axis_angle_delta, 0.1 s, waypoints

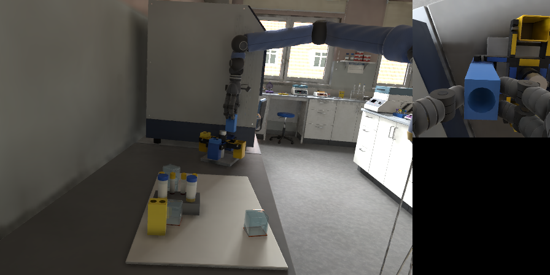R 702 -727 229, 1 0 -100, 48 88 1, 33, tips 0 -28 176, 15 27 178, -15 28 178. Base. Camera 922 786 463, -6 -97 -24, -100 4 7

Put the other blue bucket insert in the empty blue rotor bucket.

position: -0.1 -0.2 -1.1; rotation: -0.87 -0.50 -0.03 0.2; gripper: 1.9; thumb: 0.0 1.4 -0.5; index: 0.0 -1.2 -0.4; middle: 0.0 -1.1 -0.3
base: 0.0 0.0 0.0
